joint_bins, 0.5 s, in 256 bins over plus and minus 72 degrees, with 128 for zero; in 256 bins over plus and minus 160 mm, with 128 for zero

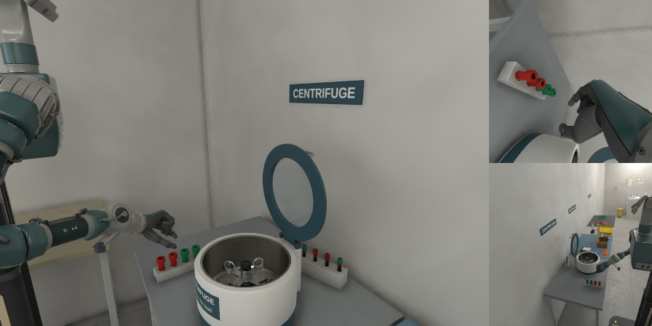R joints -31 47 -19 127 1 -21 -28, 362 -164 160, 70 -20 -69, 33 94 6, 24, tips 15 19 124, 15 74 125, 6 44 74, -10 40 66, -22 39 59. Torso joints 875. Base. Camera 189 -966 605, 46 85 -25, 88 -48 -3

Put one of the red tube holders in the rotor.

122 111 119 114 104 148 111 64 128 128 128 128 128 128 128 128 128 128 128 128 128 128 128 128 128 128 128
